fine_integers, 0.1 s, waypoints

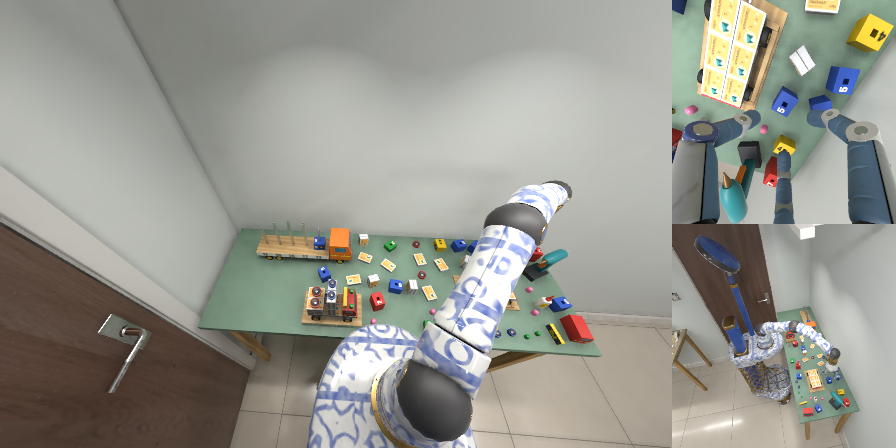R 525 -415 137, 0 0 -100, 99 -12 0, 60, tips 0 -39 146, 33 19 146, -33 19 146. Base. Camera 18 154 799, 66 4 -75, 6 -100 0
52505,-41454,13689,-23503,-20800,-39,6036,0,-3855,14631,3260,1912,14618,-3308,1909,14633,0,0,0

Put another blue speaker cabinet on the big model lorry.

52655,-41965,10760,-23609,-20866,-41,6065,0,-3868,14631,3275,1929,14618,-3320,1925,14632,33,28,-1
